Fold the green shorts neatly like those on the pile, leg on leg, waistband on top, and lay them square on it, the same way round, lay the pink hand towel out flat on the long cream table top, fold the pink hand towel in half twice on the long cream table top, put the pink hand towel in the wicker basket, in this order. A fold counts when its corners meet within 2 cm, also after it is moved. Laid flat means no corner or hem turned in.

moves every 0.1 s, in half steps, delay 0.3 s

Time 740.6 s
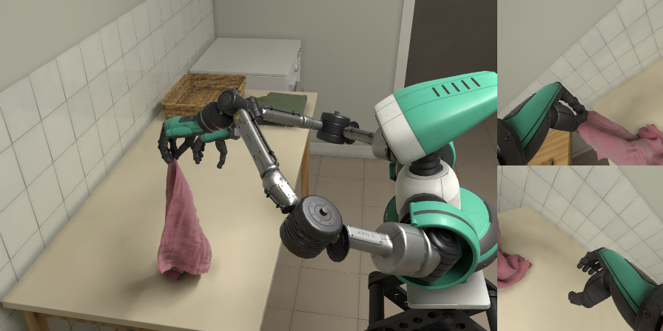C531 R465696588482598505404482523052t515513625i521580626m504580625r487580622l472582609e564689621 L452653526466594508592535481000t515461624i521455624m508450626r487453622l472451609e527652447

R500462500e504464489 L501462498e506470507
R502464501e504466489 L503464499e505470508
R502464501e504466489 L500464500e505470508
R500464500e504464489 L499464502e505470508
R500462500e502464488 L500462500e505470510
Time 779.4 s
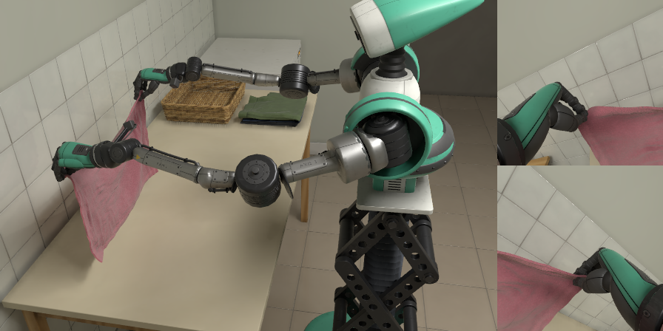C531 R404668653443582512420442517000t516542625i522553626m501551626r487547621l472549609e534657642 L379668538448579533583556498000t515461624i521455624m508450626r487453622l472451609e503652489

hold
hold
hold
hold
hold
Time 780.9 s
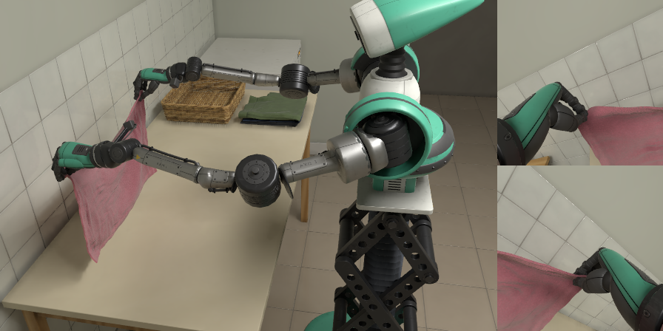C531 R404668653443582512420442517000t516542625i522553626m501551626r487547621l472549609e534657642 L379668538448579533583556498000t515461624i521455624m508450626r487453622l472451609e503652489

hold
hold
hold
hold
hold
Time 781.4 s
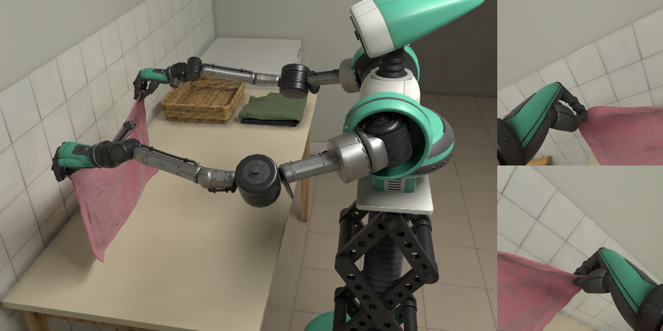C531 R404668653443582512420442517000t516542625i522553626m501551626r487547621l472549609e534657642 L379668538448579533583556498000t515461624i521455624m508450626r487453622l472451609e503652489

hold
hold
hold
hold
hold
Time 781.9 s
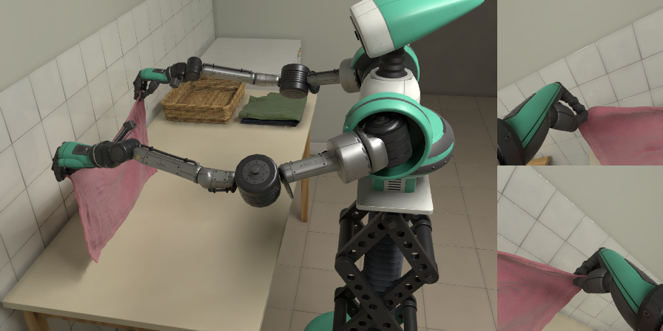C531 R404668653443582512420442517000t516542625i522553626m501551626r487547621l472549609e534657642 L379668538448579533583556498000t515461624i521455624m508450626r487453622l472451609e503652489

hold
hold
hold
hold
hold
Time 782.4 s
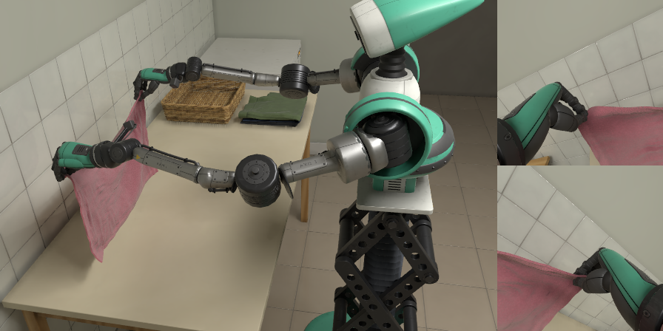C531 R404668653443582512420442517000t516542625i522553626m501551626r487547621l472549609e534657642 L379668538448579533583556498000t515461624i521455624m508450626r487453622l472451609e503652489

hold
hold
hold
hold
R507502498 L507502498
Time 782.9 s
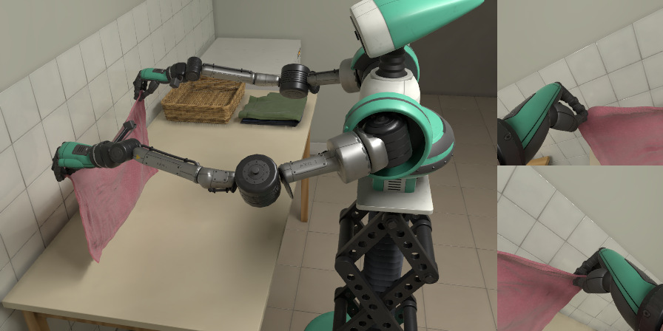C531 R404668653443582512420442517000t516542625i522553626m501551626r487547621l472549609e534657642 L379668538448579533583556498000t515461624i521455624m508450626r487453622l472451609e503652489

R514504497 L514504497
R522506498 L522508493
R529510496e525522529 L527510491
R536516494 L534516489
R543520495 L540520490
R544522495 L543522488
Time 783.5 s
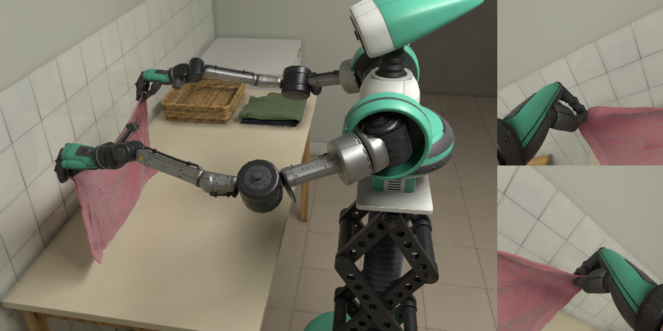C531 R406669652444582512420442517000t516542625i522553626m501551626r487547621l472549609e537660645 L382669537448579533583556498000t515461624i521455624m508450626r487453622l472451609e504655485

R543524493 L543522488500502500500e526520454
R541524492501500498500 L542522490e524516458
R541524494 L540526490e527518463
R541524494 L540526490
R541526494 L540526491
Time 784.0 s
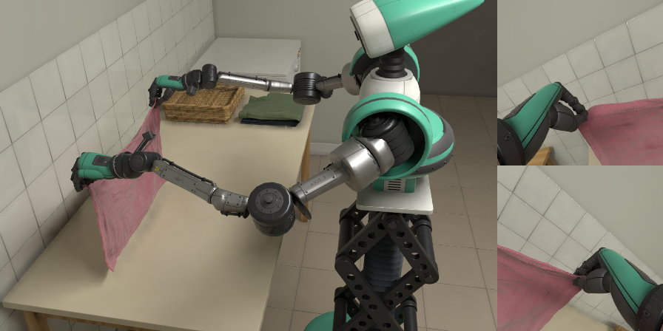C531 R417675650443582512420442517000t516542625i522553626m501551626r487547621l472549609e546668652 L392675534448579533583556498000t515461624i521455624m508450626r487453622l472451609e510662474

R541526492 L540526491
R541526492 L540528490
R539528493 L540528491499500502500
R540528491500500500500 L540528491
R540530491499500502500 L538530491
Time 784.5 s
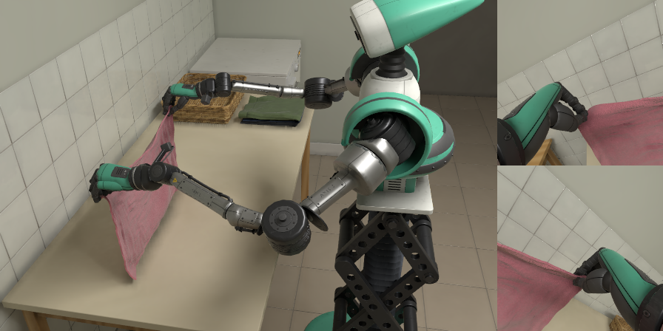C531 R428682648444582512420442517000t516542625i522553626m501551626r487547621l472549609e556675657 L403682531448579533583556497000t515461624i521455624m508450626r487453622l472451609e517668465

R539530493 L537530493499500502500
R537530493 L537530493
R537530493501500503500e535512509 L539530493
R536532494 L537532493
R537532493 L537532493499500502500e529510481
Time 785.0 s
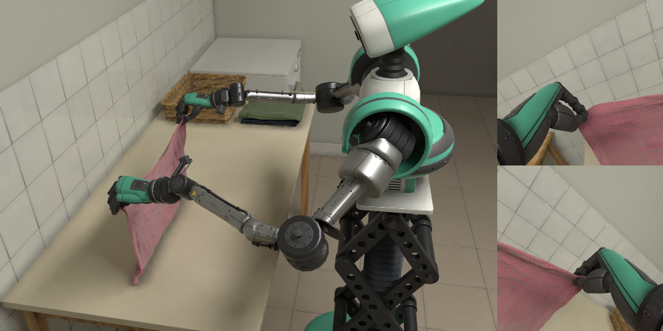C531 R439690646443581512420442517000t516542625i522553626m501551626r487547621l472549609e567680660 L413690529447578533582557497000t515461624i521455624m508450626r487453622l472451609e526673458

R537532493 L535532492
R537534493 L535532492
R537532493499500502500 L537532493502500501500
R536532494 L537532493501500503500
R536534494501500503500 L535534492
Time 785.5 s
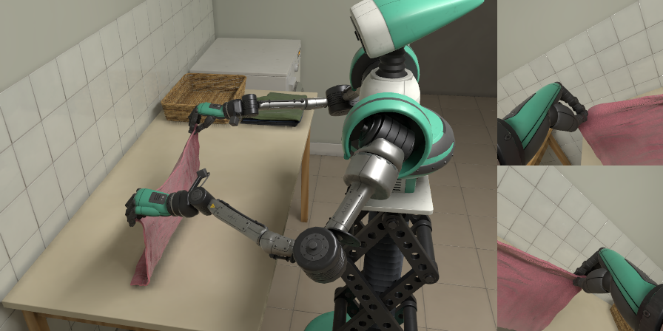C531 R450700644442581513421441517000t516542625i522553626m501551626r487547621l472549609e579685662 L424700526446578533582558498000t515461624i521455624m508450626r487453622l472451609e535677452

R534532494 L534534494
R536532490 L534534494
R535534492 L536534494499500502500
R535534492501500503500e534508494 L537534493
R537534493 L535532492501500503500
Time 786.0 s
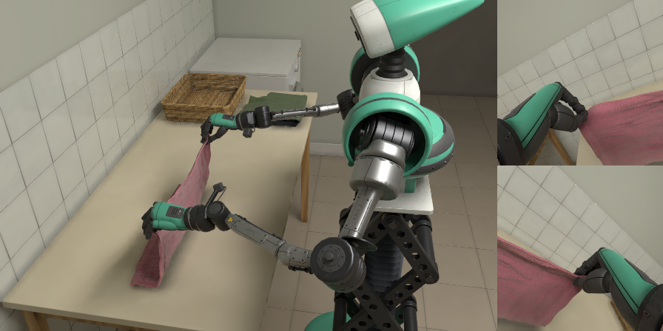C531 R458708642441579513422439516000t516542625i522553626m501551626r487547621l472549609e587688661 L433708524445577533581559498000t515461624i521455624m508450626r487453622l472451609e543681450

R536532494 L534534494
R534534494 L534536494e536516501
R533536491 L534534494499498502500e536514501
R533534493501500503500 L533534493e539518504
R534534494 L534536494e542520507
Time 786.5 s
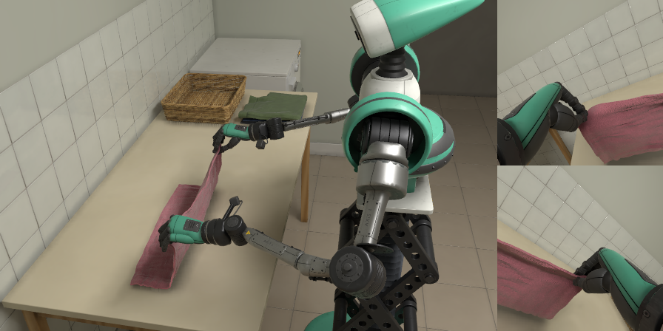C531 R468717640440579513423438516000t516542625i522553626m501551626r487547621l472549609e597690659 L442717522444576533580560499000t515461624i521455624m508450626r487453622l472451609e553685450

R535536492 L534536494e543520510
R534534494 L533536491501500503500e544520512
R534536494499502502500 L533536491e547520518
R533536493 L534536494e549522523
R533536493501500503500 L534534494e550522527
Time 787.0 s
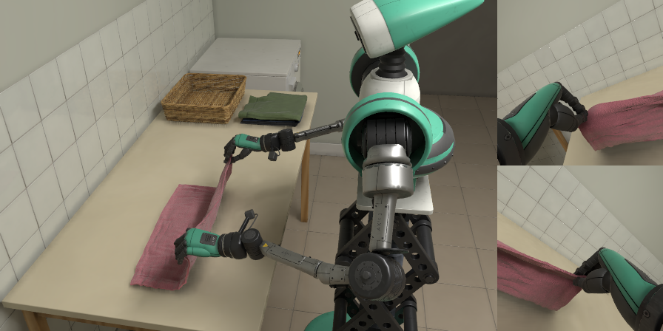C531 R477727638439578513424437516000t516542625i522553626m501551626r487547621l472549609e606694654 L452727520443575533579561499000t515461624i521455624m508450626r487453622l472451609e564690451

R534536494t505544475 L534536494499500502500e552524532
R535534492 L533536493e555524540
R534534494501500503500 L534536494501500503500e560526550
R534532494i496472486 L534534494e568530570
R535532492 L537534493
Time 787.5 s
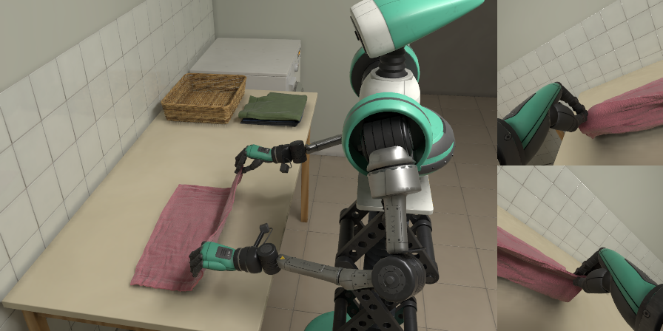C531 R486736636437577514425436516000t516542625i522553627m501551626r487547621l472549609e616697646 L461737518442574533578562500000t515461624i521455624m508450626r487453622l472451609e577696457

R537530493499500502500 L538534491499498502500
R539532493 L540534490
R539530493 L543532493
R540528491501500503500 L541528494e531494554
R538526491 L540526491e525492531
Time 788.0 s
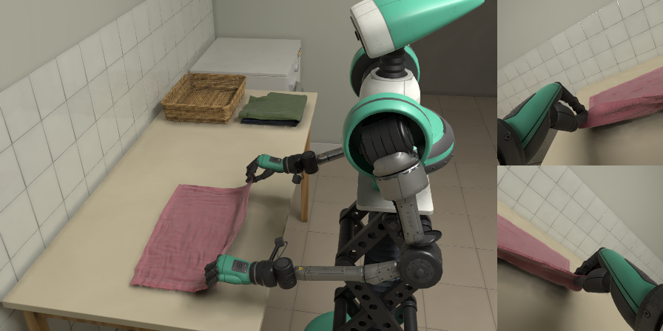C531 R496745634436576514426435516000t515542625i522554627m501551626r487547621l472549609e625699636 L470746516440573533577564500000t515461624i521455624m508450626r487453622l472451609e596704481

R535522492 L535524492e520492516
R528516493 L528518493e516492508
R523512496 L521512495e512494502
R516506497 L516506497501500503500e509494499
R509502499 L509502499e505498498
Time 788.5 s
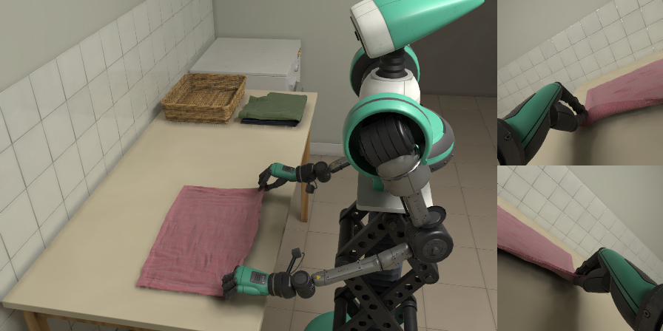C531 R506753632435575514427434516000t515542625i522554627m501551626r487547621l472549609e631696635 L481753514439572533577564501000t515461624i521455624m508450626r487453622l472451609e605703498

L503500499500500500500e503500499
L500500500
R500500500501500503500
R500500500
R500500500500500500500 L500500500
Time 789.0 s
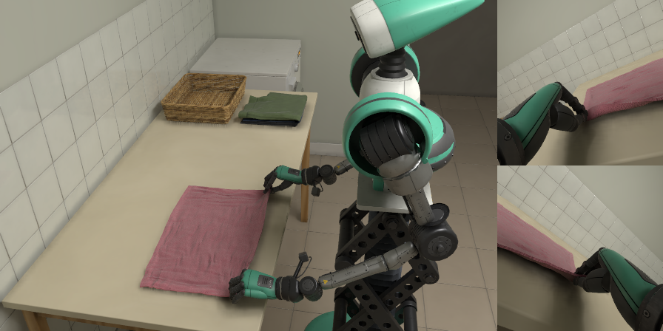C531 R510755631435575514427434516000t515542625i522554627m501551626r487547621l472549609e632695636 L484755513438571533576565501000t515461624i521455624m508450626r487453622l472451609e607702498

hold
hold
hold
Rt505538478i497475488m504490494r500502500l500502500 Lt505465480i497516491m497510494r500498500l500498500
Rt502518491i499491495m503500497r500509501l499507501 Lt502484492i500500498m497499497r500492500l498491501
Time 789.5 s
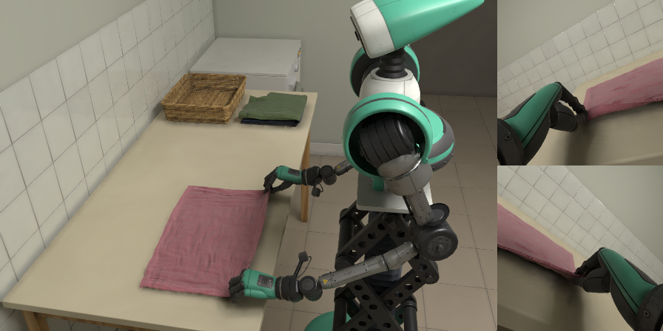C531 R510755631435574514427433515000t515542625i522554627m501551626r487547621l472549609e632695636 L484755513439572533576565501000t515461624i521455624m508450626r487453622l472451609e607702498

Rt500492499i499508499m501512500r500521502l499517501 L500498500t501508500i501480503m497484501r499481502l498479501e500498489
Rt499482499i499510498m500513499r500515500l500519500 Lt500519501i500477502m498484500r500480500l500478500
Rt499478500i498515499m500516500r501508499l501512499 Lt500523502i499478501m498483500l501487499
Rt499486500i500511500m500509500r500506499l501506499 Lt500514501r501491499l502493499
Rt500496500i500505500m500504500l500504499 Lt500504500i499495499m500496500
Rl500503500 Li500499500r500497500
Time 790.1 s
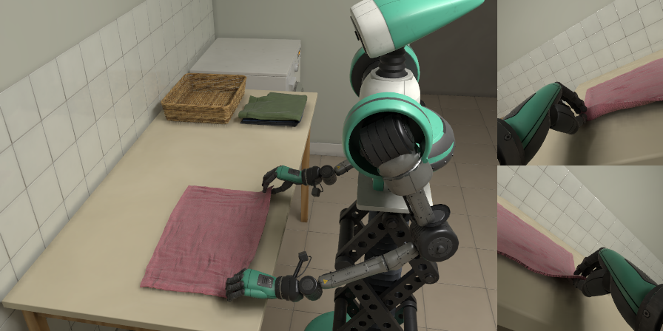C531 R510755631435574514427433515008t516537624i521560625m504561625r487564623l471564610e632695636 L484755513439572533576565501013t515466623i522439626m505437626r487437623l470433611e607702497

Ri500499500m500499500
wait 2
L500498500
Le500500487
L500498500
L500496500
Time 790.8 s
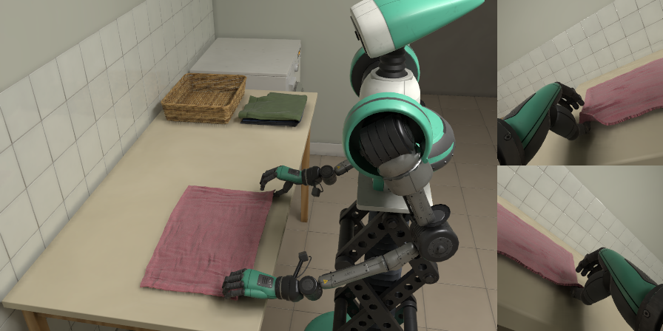C531 R510755631435574514427433515030t515524624i521569625m504569625r487570622l472571609e632695636 L484755513439572533576565501036t515478624i521428626m504428625r488428622l472426610e607702497

R500498500 Le500498487
hold
hold
hold
hold
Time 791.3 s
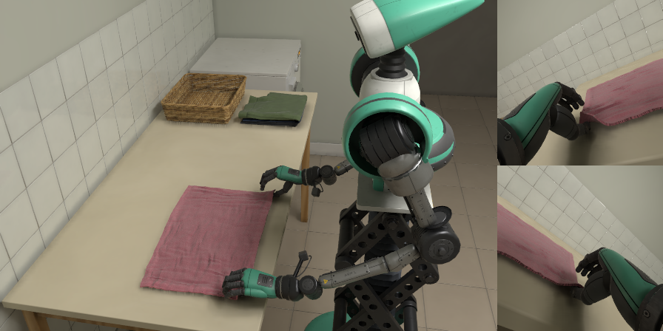C531 R510755631435574514427433515030t515524624i521569625m504569625r487570622l472571609e632695636 L484754513439572533576565501036t515479624i521428626m504428625r488428622l472426610e608701494

R502500501
R507500503
R516498504
R521496506
R525496507
R529496507
R531496508
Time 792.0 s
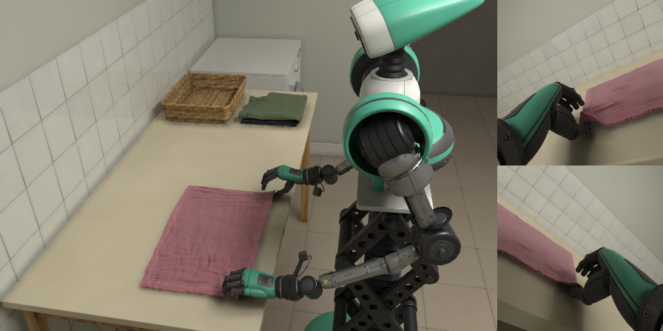C531 R512754632435574514427433515030t515524624i521569625m504569625r487570622l472571609e633694637 L484754513439572533576565501036t515479624i521428626m504428625r488428622l472426610e608701493

R533496510
R529496509
R523498507
R518498504
R510498502
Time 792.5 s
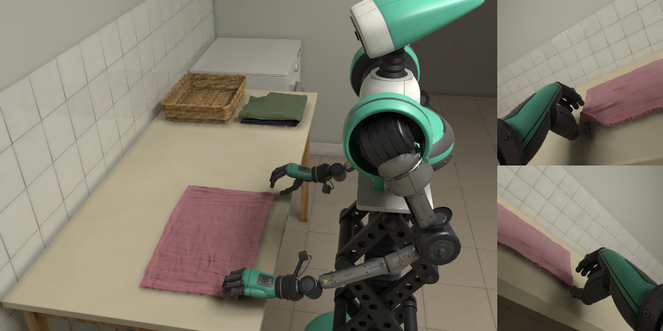C531 R520753634435574514427433516030t515524624i521569625m504569625r487570622l472571609e638688642 L484754513439572533576565501036t515479624i521428626m504428625r488428622l472426610e608701493

R506500500
R502500501
hold
hold
hold
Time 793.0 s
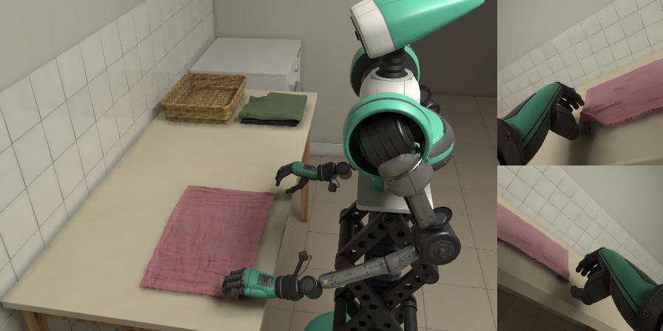C531 R524753635435574514427433515030t515524624i521569625m504569625r487570622l472571609e640685644 L484754513439572533576565501036t515479624i521428626m504428625r488428622l472426610e608701493

hold
R498498499
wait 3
L497498501498500495500
L497498501496502492500
L497498501494504487500
L497498501491504484500
L494496504491504479500
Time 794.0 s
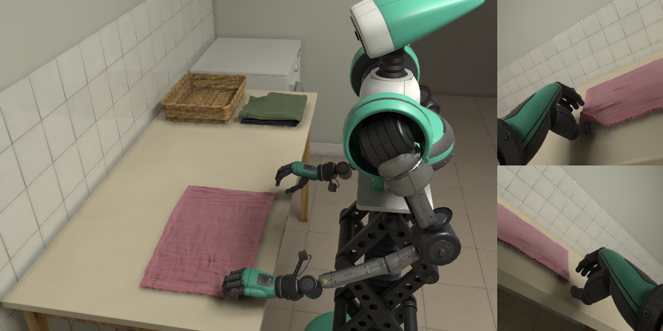C531 R524753635435574514427433515030t515524624i521569625m504569625r487570622l472571609e640685644 L484754513440573533577564501036t515479624i521428626m504428625r488428622l472426610e608701492

L493496506490504475500
L494498504489506472500
L496500500487506472500
R500500500 L496500499485506473500
L496500500485506471500
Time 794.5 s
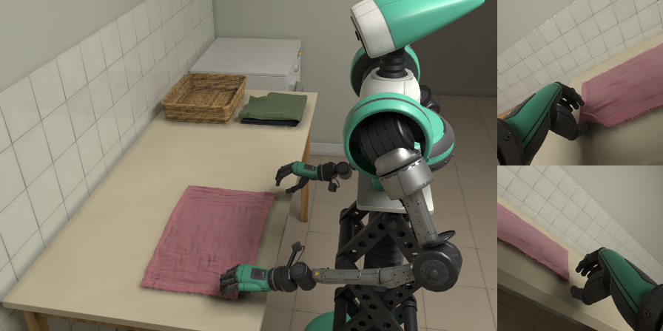C531 R524753635435574514427433515030t515524624i521569625m504569625r487570622l472571609e640685644 L484754514454584529587550493036t515479624i521428626m504428625r488428622l472426610e596695461

L498500499487506472500
L505502498486504474500
L517502496488502476500
L523502496493502480500
L527502495494502487500
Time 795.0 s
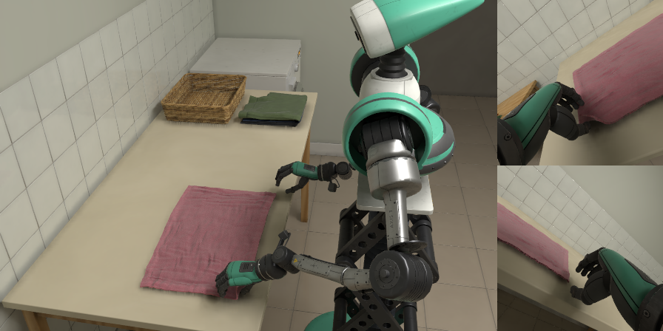C531 R524753635435574514427433515030t515524624i521569625m504569625r487570622l472571609e640685644 L485755514482597518596521483036t515479624i521428626m504428625r488428622l472426610e567679441

L530500494497502490500
L530500494498502493500
L528500493
L528500493499500497500
L531500492
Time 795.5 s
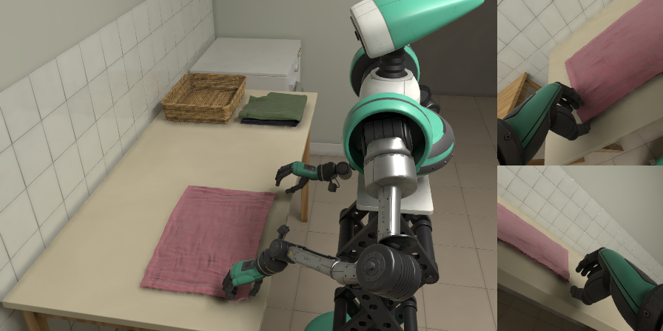C531 R524753635435574514427433515030t515524624i521569625m504569625r487570622l472571609e640685643 L491756512496599512598507480036t515479624i521428626m504428625r488428622l472426610e564675438

L531498492499500497500
L528494493500502496500
L523486496500502496500e490468486
L518478498500500496500
L511476498
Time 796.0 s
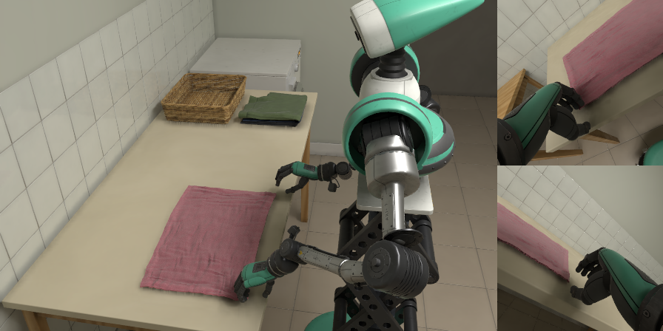C531 R524753635435574514427433515030t515524624i521569625m504569625r487570622l472571609e640685643 L499756510498599511598504480036t515479624i521428626m504428625r488428622l472426610e566670436

L507478498
L504484500499500497500
L502488501
hold
hold
